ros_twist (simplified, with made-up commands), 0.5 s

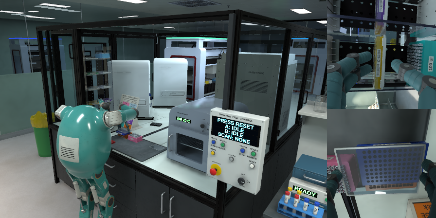R 557 5 94, 7 2 -100, 33 94 4, 123, tips 0 -72 146, 12 69 147, -12 69 146. L 516 256 345, 63 76 -13, -5 -13 -99, 30, tips 0 24 145, 12 -23 147, -12 -23 147. Base. Camera -1442 -1201 938, 90 35 -26, 37 -93 1

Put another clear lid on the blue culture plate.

right_twist: {linear: {x: 0.008, y: 0.030, z: 0.000}, angular: {x: 0.01, y: -0.03, z: 0.00}}
right_gripper: {position: 0.108}
right_thumb: {thumb_x: 0.000, thumb_y: 0.000, thumb_z: 0.000}
right_index: {index_x: 0.000, index_y: 0.000, index_z: 0.000}
right_middle: {middle_x: 0.000, middle_y: 0.000, middle_z: 0.000}
left_twist: {linear: {x: 0.000, y: 0.000, z: 0.000}, angular: {x: 0.00, y: 0.00, z: 0.00}}
left_gripper: {position: 0.030}
left_thumb: {thumb_x: 0.000, thumb_y: 0.000, thumb_z: 0.000}
left_index: {index_x: 0.000, index_y: 0.000, index_z: 0.000}
left_middle: {middle_x: 0.000, middle_y: 0.000, middle_z: 0.000}
cmd_vel: {linear: {x: 0.000, y: 0.000}, angular: {z: 0.000}}
